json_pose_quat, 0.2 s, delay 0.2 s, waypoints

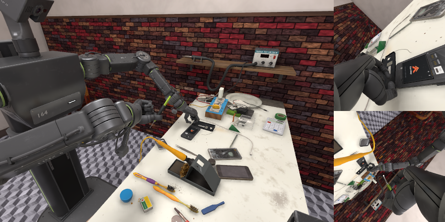R 544 63 301, 62 75 -23, -78 57 -25, 0, tips 15 32 89, 15 52 91, 6 38 53, -8 35 48, -17 33 45. L 515 486 23, 10 11 -99, -92 -37 -13, 2, tips 14 -29 91, 15 -50 92, 5 -36 62, -8 -34 55, -18 -33 49. Camera 762 -319 558, -40 78 -48, 89 46 0
{"right": {"position": [0.544, 0.063, 0.301], "rotation": [0.590, -0.425, 0.660, 0.187], "gripper": 0.000, "thumb": [0.015, 0.032, 0.089], "index": [0.015, 0.052, 0.091], "middle": [0.006, 0.038, 0.053], "ring": [-0.008, 0.035, 0.048], "little": [-0.017, 0.033, 0.045]}, "left": {"position": [0.515, 0.486, 0.023], "rotation": [0.071, -0.826, 0.559, -0.010], "gripper": 0.002, "thumb": [0.014, -0.029, 0.091], "index": [0.015, -0.050, 0.092], "middle": [0.005, -0.036, 0.062], "ring": [-0.008, -0.034, 0.055], "little": [-0.018, -0.033, 0.049]}}

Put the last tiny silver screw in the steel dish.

{"right": {"position": [0.545, 0.062, 0.301], "gripper": 0.001, "thumb": [0.015, 0.036, 0.088], "index": [0.016, 0.048, 0.089], "ring": [-0.008, 0.035, 0.049]}, "left": {"position": [0.519, 0.486, 0.021], "rotation": [0.010, -0.693, 0.721, -0.001], "thumb": [0.015, -0.029, 0.090], "index": [0.015, -0.049, 0.092], "middle": [0.005, -0.036, 0.061], "ring": [-0.008, -0.033, 0.056]}}
